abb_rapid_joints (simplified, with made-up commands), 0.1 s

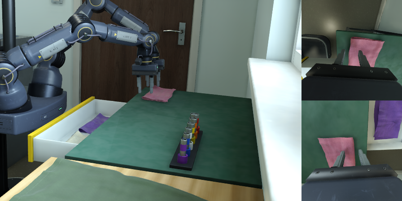R joints -39 72 8 42 -27 77 -40, 535 186 813, 8 0 -100, -100 0 -8, 43. L joints 2 33 -14 83 -13 56 -97, 535 341 813, 8 0 -100, 100 1 8, 41. Torso joints 372. Base. Camera 912 -1481 1206, -20 95 -25, 97 22 6
T_ROB_R: MoveAbsJ [-38.6,72.5,8.3,42.1,-26.8,77.2,-40.5], v10, fine, tool0;
T_ROB_R: g_MoveTo 43.2;
T_ROB_L: MoveAbsJ [2.4,32.9,-13.5,82.6,-13.3,56.3,-97.2], v10, fine, tool0;
T_ROB_L: g_MoveTo 41.3;
Set_torso [372.3];
Set_base [0.0,0.0,0.0];

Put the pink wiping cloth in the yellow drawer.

T_ROB_R: MoveAbsJ [-38.3,73.1,8.2,43.1,-26.9,75.7,-40.2], v80, fine, tool0;
T_ROB_L: MoveAbsJ [3.0,33.8,-13.3,83.3,-13.4,54.7,-97.6], v80, fine, tool0;
Set_base [0.1,0.1,0.0];
